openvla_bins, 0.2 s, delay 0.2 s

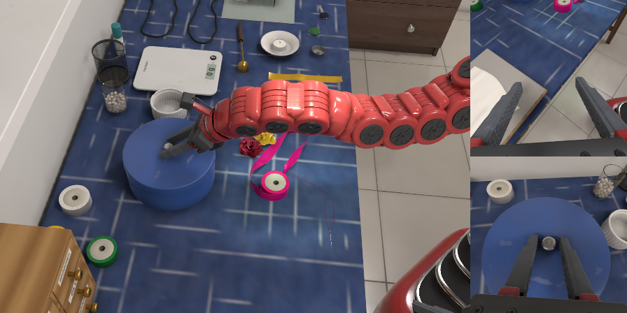R -140 -21 1079, -70 26 67, 29 -75 60, 33. L 273 274 824, -48 -6 87, 79 -46 41, 80. Camera 944, 3 -62 -79

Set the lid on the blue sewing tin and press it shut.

131 123 121 128 128 128 115 128 128 128 128 128 128 255
